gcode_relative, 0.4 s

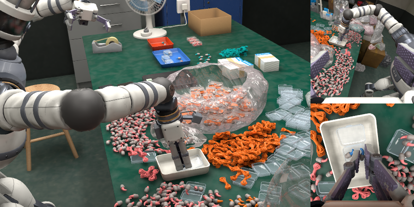R 475 -332 777, 20 -6 -98, -31 -95 0, 9. L 355 129 1082, -9 -96 -27, -96 1 28, 120. Camera 105 -1182 1410, 30 85 -43, 93 -36 -7

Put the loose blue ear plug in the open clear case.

T1 G91 G1 X0.0 Y0.0 Z0.0 A0.0 B0.0 C0.0 S16.2
